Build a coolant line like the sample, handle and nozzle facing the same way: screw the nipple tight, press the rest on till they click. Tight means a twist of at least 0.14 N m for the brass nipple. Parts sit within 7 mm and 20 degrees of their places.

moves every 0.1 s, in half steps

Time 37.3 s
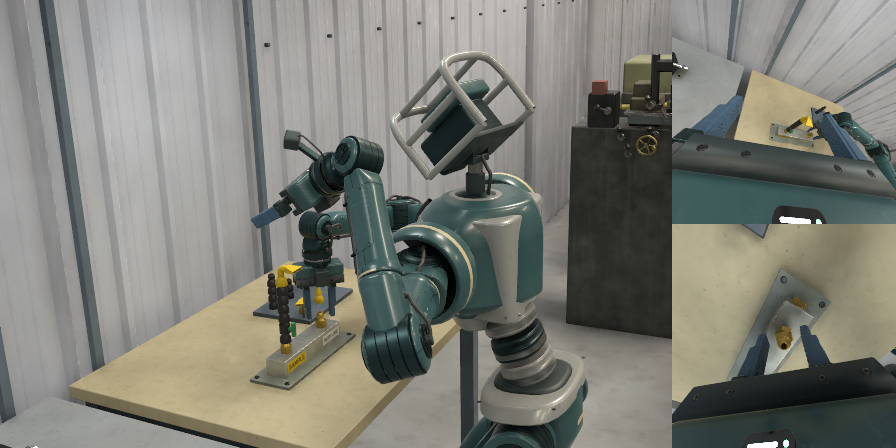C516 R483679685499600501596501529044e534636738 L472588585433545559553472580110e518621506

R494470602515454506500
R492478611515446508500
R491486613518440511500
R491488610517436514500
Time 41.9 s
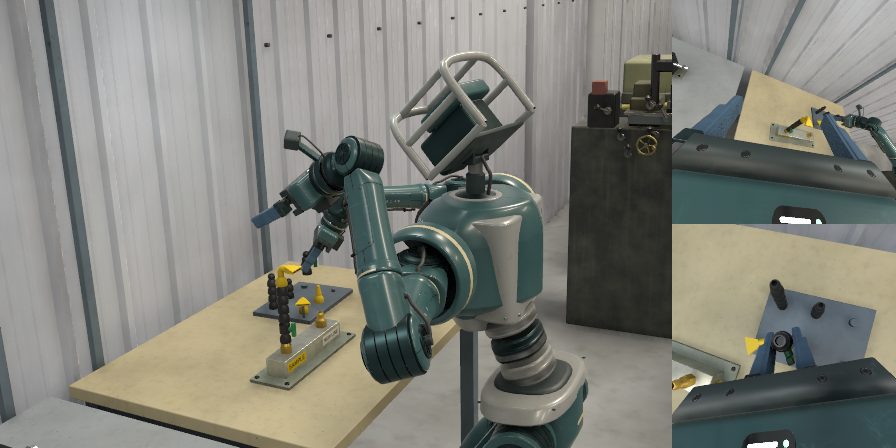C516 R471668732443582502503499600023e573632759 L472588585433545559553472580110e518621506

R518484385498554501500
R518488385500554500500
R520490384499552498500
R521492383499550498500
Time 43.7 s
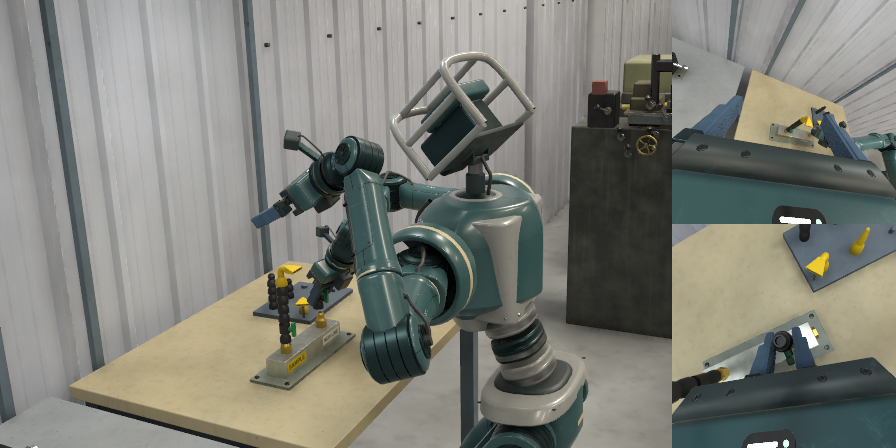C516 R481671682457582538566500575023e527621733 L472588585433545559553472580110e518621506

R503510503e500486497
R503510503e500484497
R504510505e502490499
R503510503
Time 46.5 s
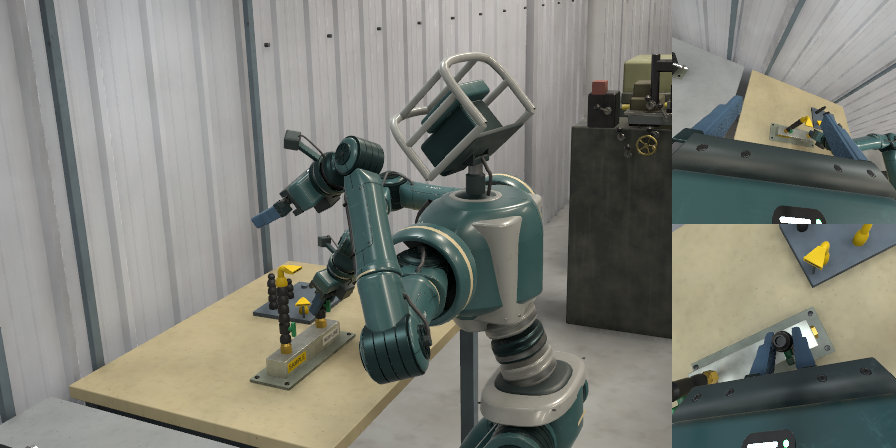C516 R481676683457582538566500575023e527620733 L472588585433545559553472580110e518621506

R498498501500500500511
hold
hold
hold
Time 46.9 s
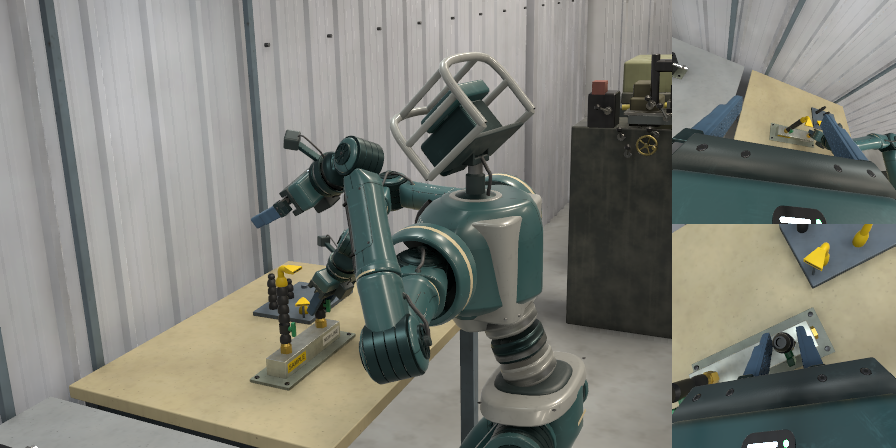C516 R481676683457582538566500575034e527620733 L472588585433545559553472580110e518621506

hold
hold
R506484492500500500510
R508466491500498500500
R481456508500490500500
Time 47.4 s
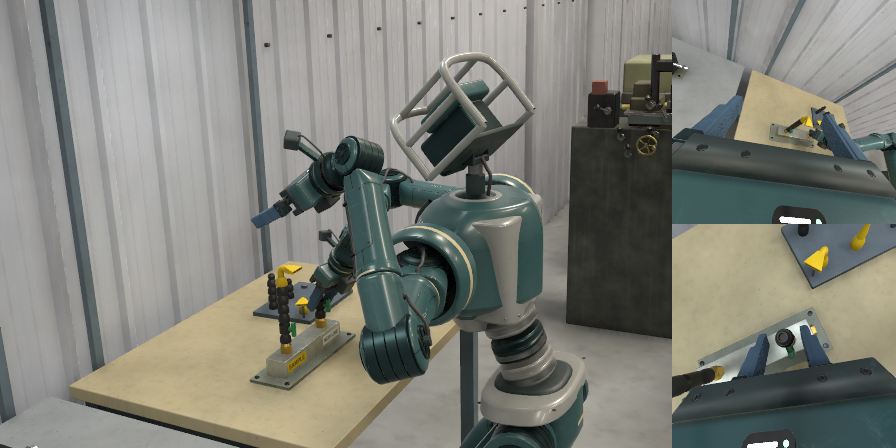C516 R482673682456582537565500576044e527618733 L472588585433545559553472580110e518621506

R449456535502482499500
R424466562501474502500
R416480577501466502500
R422488590501460502500
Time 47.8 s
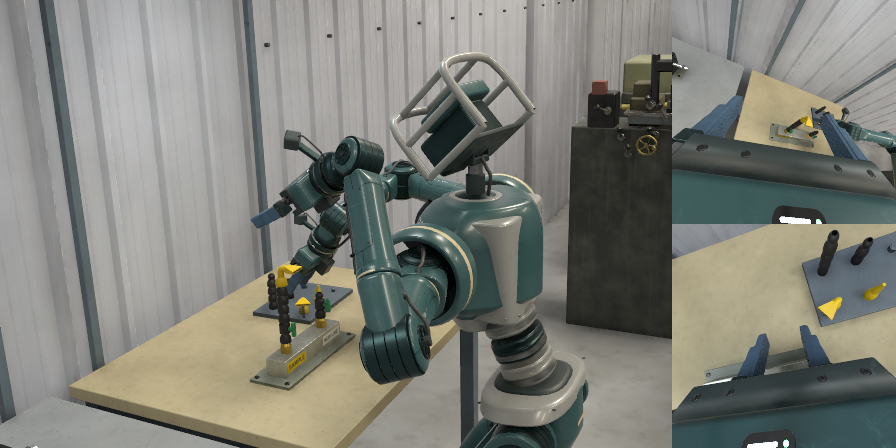C516 R466666695450582528548499588044e535615740 L472588585433545559553472580110e518621506

R434490598501458502500
R451492607500458503500e572506551
R467492612500460503500e578504549
R483496614501462502500
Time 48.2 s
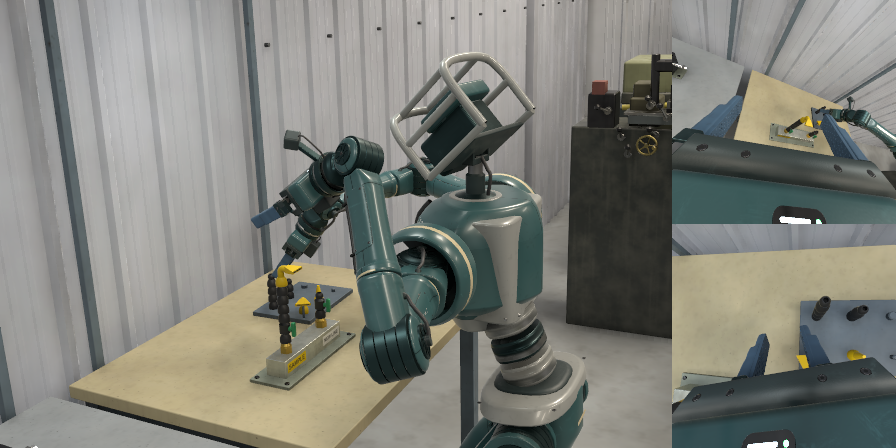C516 R457664717443581512520500598044e549616751 L472588585433545559553472580110e518621506

R492502609501466502500
R497512592500474500500
R496522569500482500500
R494526539501490502500
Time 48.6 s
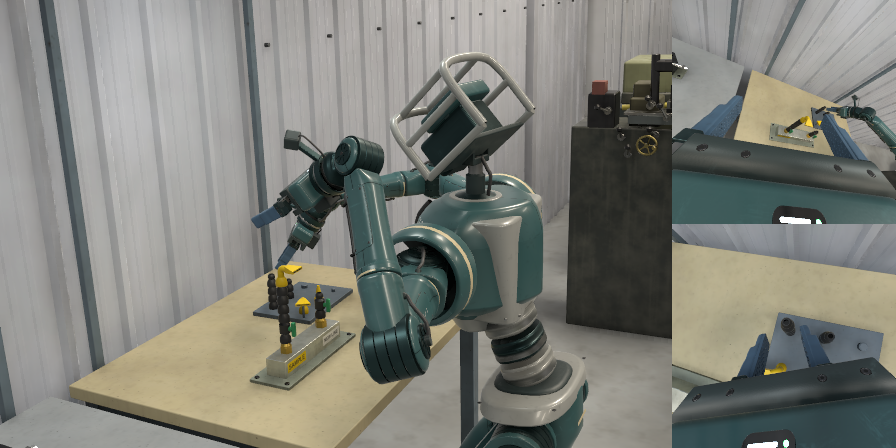C516 R455667734441581502503500600044e559620756 L472588585433545559553472580110e518621506

R493526516501496502500
R495516504
R499508498
hold
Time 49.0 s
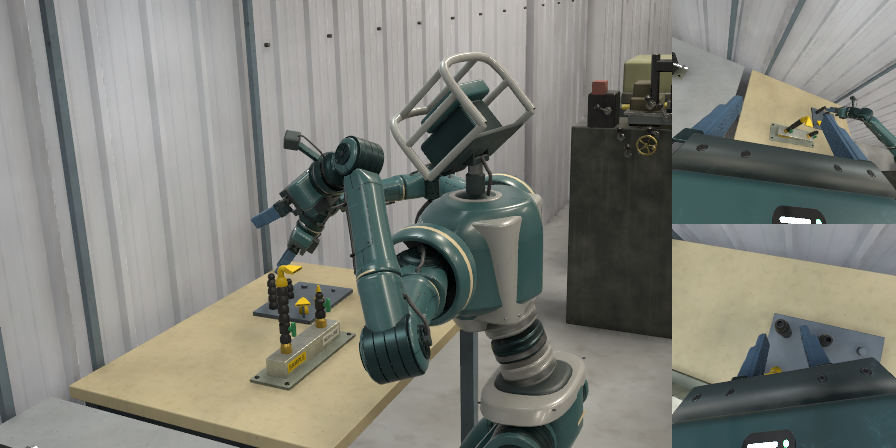C516 R455669735441581501502500600044e559622756 L472588585433545559553472580110e518621506

hold
hold
R493516498
R486538496499500498500
R479562497
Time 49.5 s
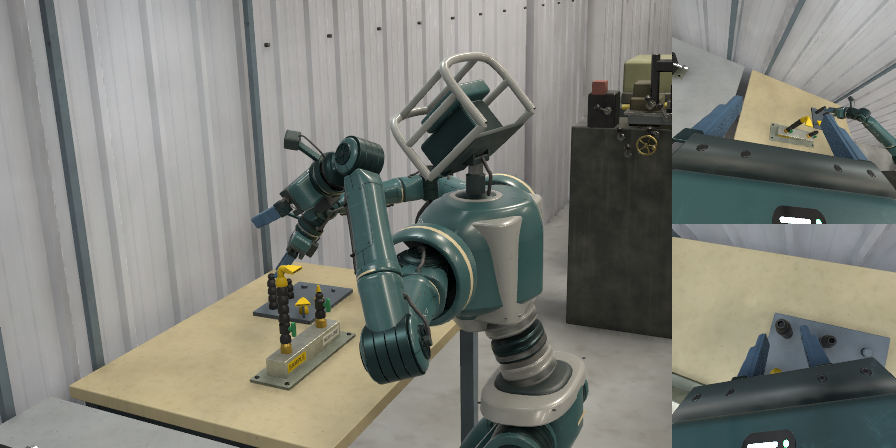C516 R453673735441581501502500600044e557623755 L472588585433545559553472580110e518621506

R476574497499500498500
R479572497e473528486
R483560499e480522488
R487542500e488516492
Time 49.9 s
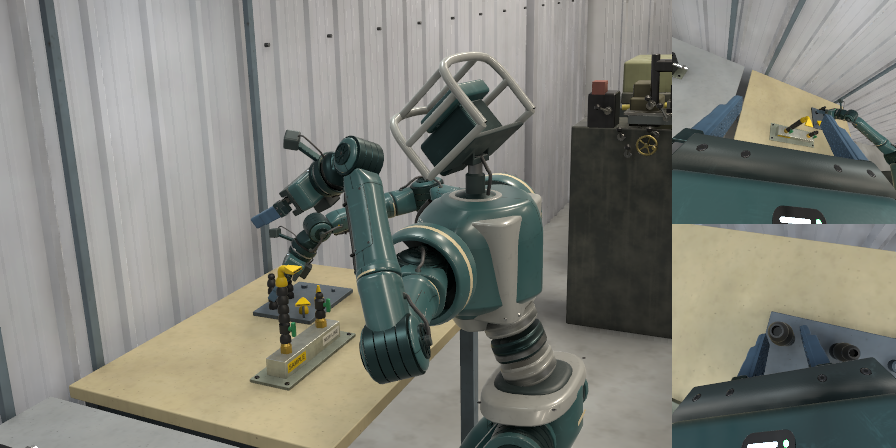C516 R449687734442582501502501600044e552629752 L472588585433545559553472580110e518621506

R492528499500498500460
R496514501500500500460
R500504500500500500460
hold
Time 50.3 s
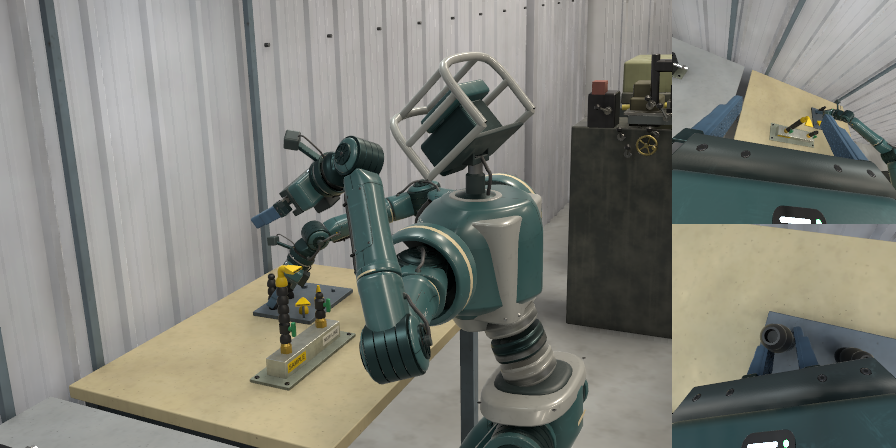C516 R448691734442582500502501600025e551631752 L472588585433545559553472580110e518621506

hold
hold
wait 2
R502480496
R505460490
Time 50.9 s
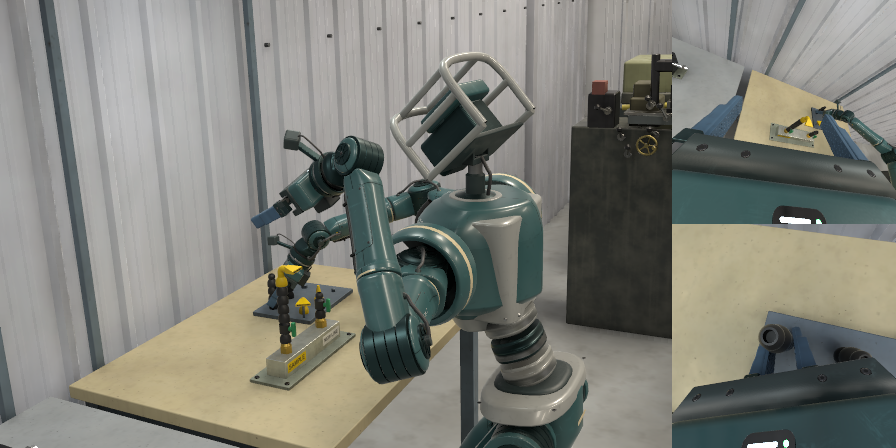C516 R448690734442582500502501600024e551631752 L472588585433545559553472580110e518621506

R517438470498504501500
R531430450500510500500
R543428430500514500500
R551434415500516500500
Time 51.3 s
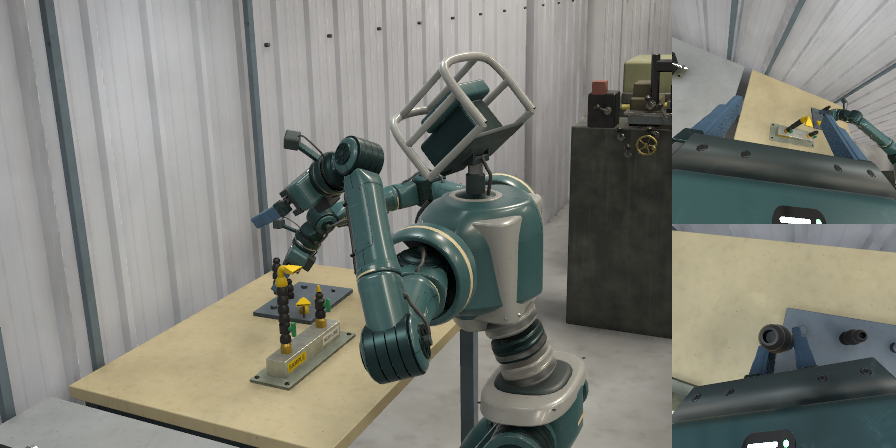C516 R454676725442581504507501600024e554624753 L472588585433545559553472580110e518621506

R556440408499518498500e495462497
R556442405499518498500e485458492
R556446405499518498500
R558450404500518500500
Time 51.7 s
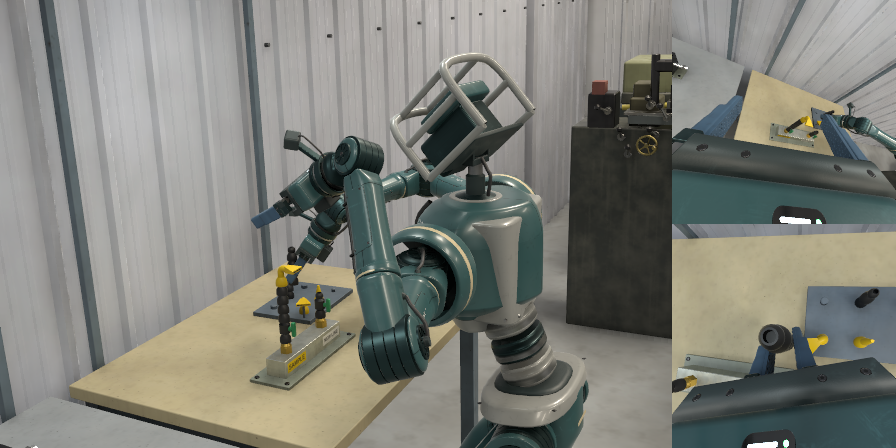C516 R466664705443581511520501598024e551617752 L472588585433545559553472580110e517621506

R556454405500518500500
R555458407499516498500
R546472419499512498500
R539488435499508498500e459476464
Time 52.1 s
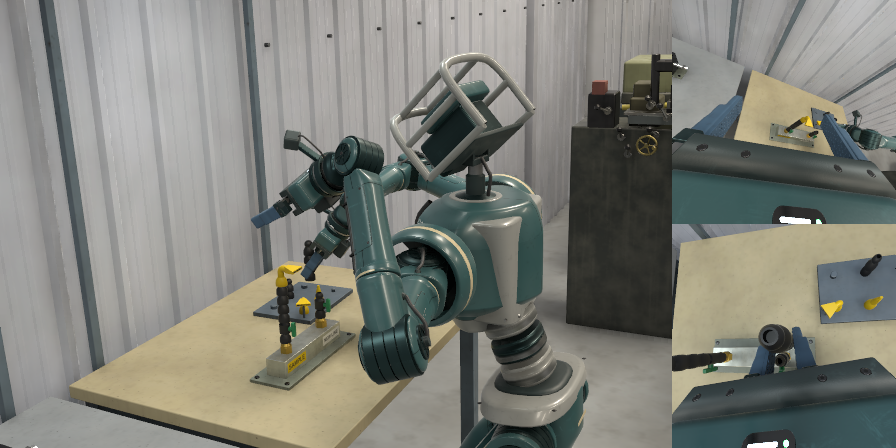C516 R477656687444581517531501595024e541611745 L472588585433545559553472580110e517621506

R525506461
R512518480
R503518495
hold
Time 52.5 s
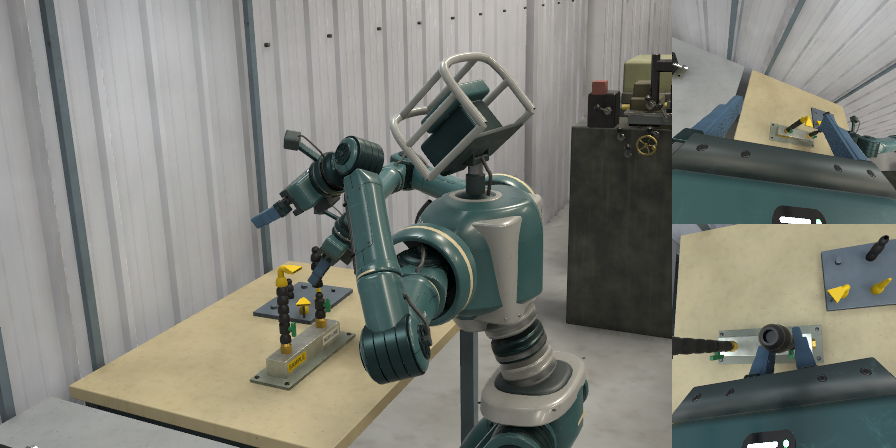C516 R481658682445581518533501595024e538610742 L472588585433545559553472580110e518621506

R500500500
hold
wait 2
R500502500
R500508500503500500500
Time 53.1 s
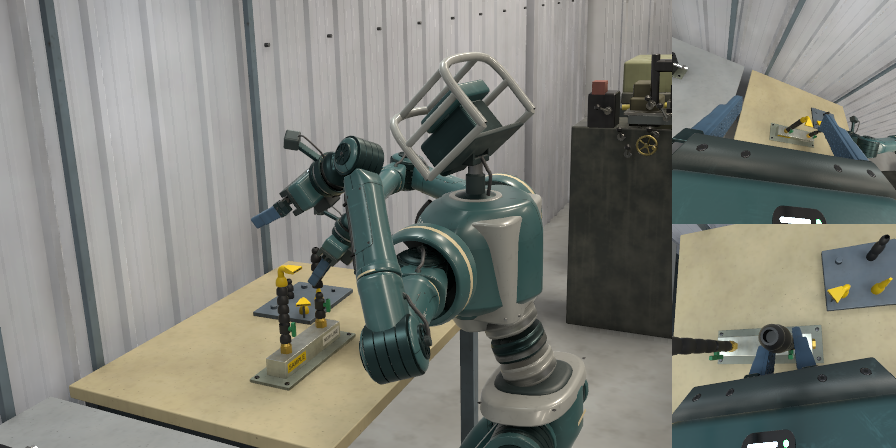C516 R481658682445581518532501595024e538610742 L472588585433545559553472580110e518621506

R500512500
R501512502503500500500
R501510502
R501510502
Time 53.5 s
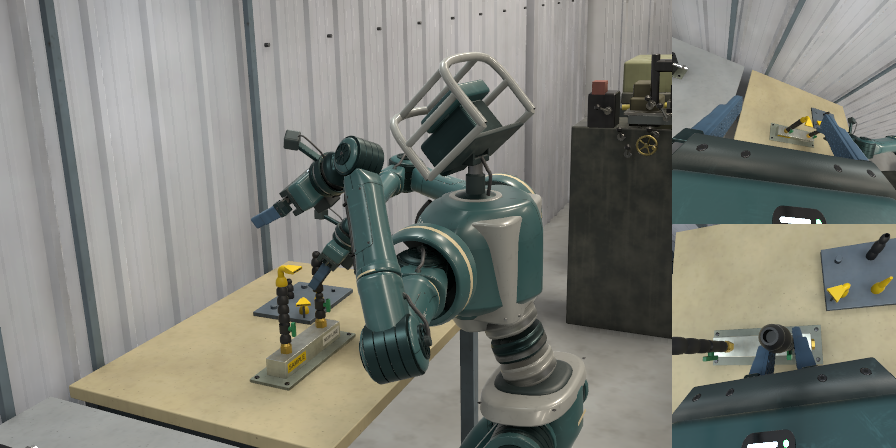C516 R481661682445581519532500595024e537611742 L472588585433545559553472580110e518621506

R500512500
R500512500
R502512499
R502512499
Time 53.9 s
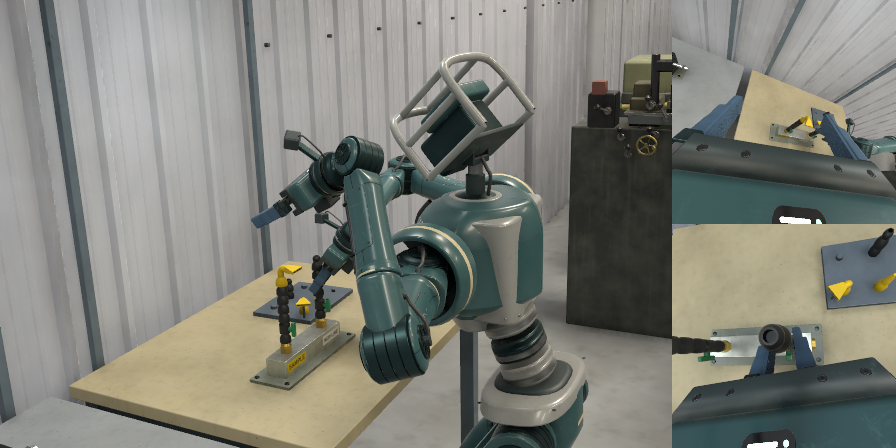C516 R481663682445581519532500595024e537613742 L472588585433545559553472580110e518621506

R500510500
R500510500
R500512500
R500512500
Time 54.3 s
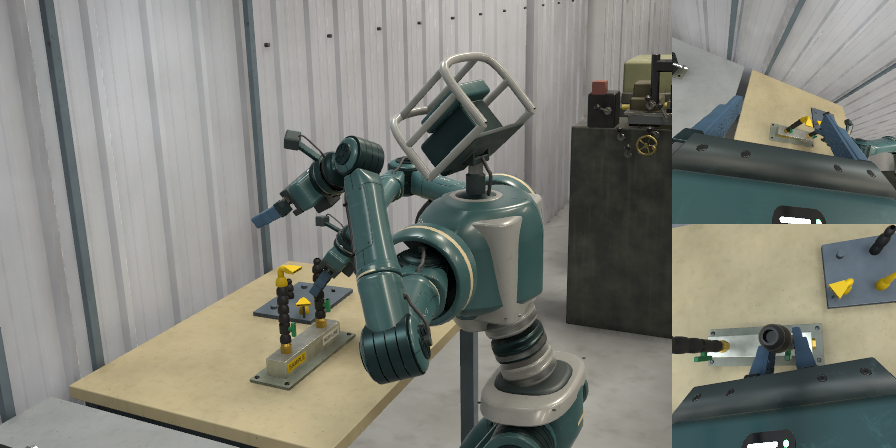C516 R481665682444581519533500595024e536614742 L473588585433545559553472580110e518621506

R500518500
R500522500
R500524500
R498528501
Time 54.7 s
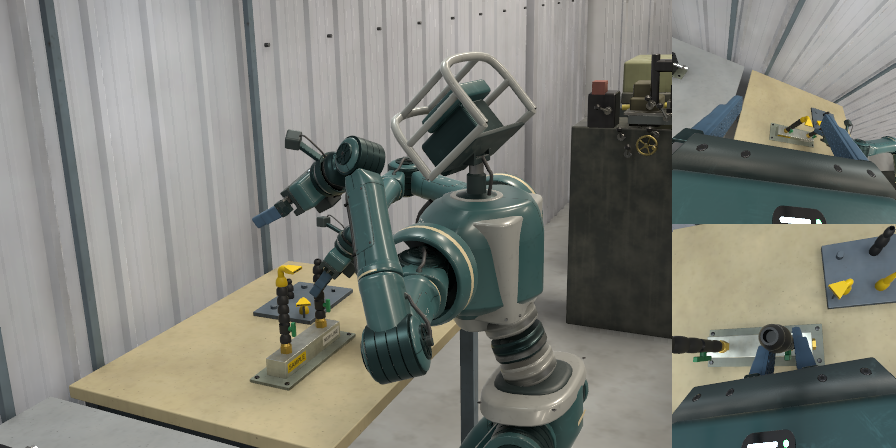C516 R481665682443580520533500595024e536614742 L473588585433545559553472580110e518621506

R498502501499500498500
hold
hold
R497502500
